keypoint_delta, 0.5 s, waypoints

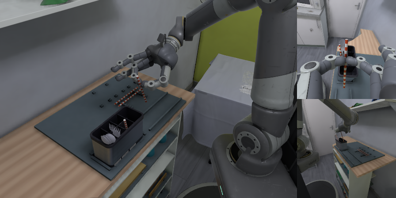R -19 428 645, -57 43 -70, -80 -11 58, 0, tips 0 -14 158, 30 94 176, 0 9 160, -30 98 175. Base. Camera 681, 1 60 80, 100 -2 0

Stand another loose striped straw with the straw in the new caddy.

R454535442499449480499450479t500504497i500500500m500493496r500500500 B500500500
